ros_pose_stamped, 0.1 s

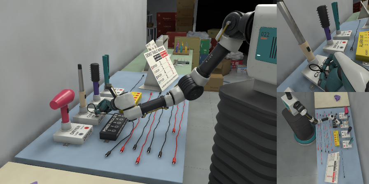R 493 -607 864, 73 -34 -60, -41 -91 2, 2, tips 18 34 107, 19 57 108, 7 45 63, -10 43 56, -22 42 51. Base. Camera 784 492 1379, -42 -84 -34, -90 44 0
pose: {position: {x: 0.4934, y: -0.6073, z: 0.8644}, orientation: {x: 0.875, y: -0.184, z: 0.436, w: 0.102}}
gripper: {position: 0.0016}
thumb: {thumb_x: 0.0175, thumb_y: 0.0341, thumb_z: 0.1068}
index: {index_x: 0.0190, index_y: 0.0568, index_z: 0.1082}
middle: {middle_x: 0.0066, middle_y: 0.0447, middle_z: 0.0629}
ring: {ring_x: -0.0104, ring_y: 0.0434, ring_z: 0.0562}
little: {little_x: -0.0219, little_y: 0.0416, little_z: 0.0506}
base: {forward: 0.0000, left: 0.0000, turn_left: 0.000}

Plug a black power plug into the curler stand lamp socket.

pose: {position: {x: 0.4933, y: -0.6075, z: 0.8644}, orientation: {x: 0.875, y: -0.184, z: 0.436, w: 0.102}}
gripper: {position: 0.0000}
thumb: {thumb_x: 0.0184, thumb_y: 0.0418, thumb_z: 0.1029}
index: {index_x: 0.0204, index_y: 0.0502, index_z: 0.1049}
middle: {middle_x: 0.0066, middle_y: 0.0445, middle_z: 0.0630}
ring: {ring_x: -0.0106, ring_y: 0.0430, ring_z: 0.0560}
little: {little_x: -0.0214, little_y: 0.0416, little_z: 0.0505}
base: {forward: 0.0001, left: 0.0001, turn_left: 0.000}
